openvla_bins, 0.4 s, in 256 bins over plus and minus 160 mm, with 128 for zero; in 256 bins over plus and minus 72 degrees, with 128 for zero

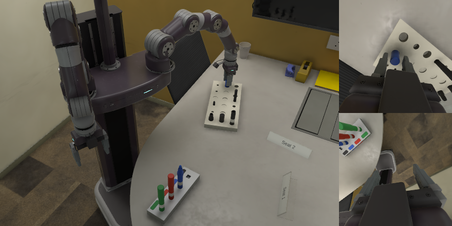R -269 148 1157, 1 76 65, -84 36 -40, 94. L 336 -184 1921, 1 75 66, 18 65 -74, 42. Base. Camera 1184, -1 -76 -65

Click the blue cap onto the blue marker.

128 128 128 128 128 128 255 128 128 128 128 128 128 22 128 128 128
